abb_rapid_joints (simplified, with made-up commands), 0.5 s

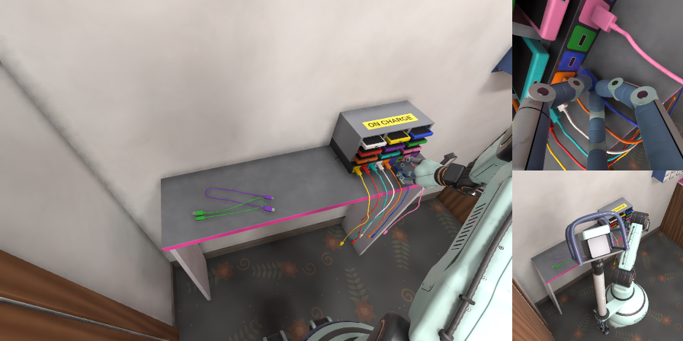R joints 59 49 94 88 43 49, 428 -467 874, 71 -1 -70, -70 0 -71, 3, tips 0 -16 148, 5 3 144, -6 3 144. Torso joints 278. Base. Head -15 50. Camera 46 190 1524, 62 -17 -77, -26 -97 0
MoveAbsJ [58.8,48.8,94.3,87.6,42.8,48.6], v10, fine, tool0;
g_MoveTo 2.6;
Set_thumb [0.0,-15.9,147.6];
Set_index [5.0,2.8,144.2];
Set_middle [-5.8,2.6,144.4];
Set_torso [278.3];
Set_base [0.0,0.0,0.0];
Set_head [-15.1,50.0];

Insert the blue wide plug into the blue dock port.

MoveAbsJ [59.2,49.7,94.7,92.0,45.1,44.2], v40, fine, tool0;
g_MoveTo 6.9;
Set_thumb [0.0,-14.8,147.8];
Set_index [-9.4,-3.0,134.7];
Set_middle [8.5,-4.1,134.6];
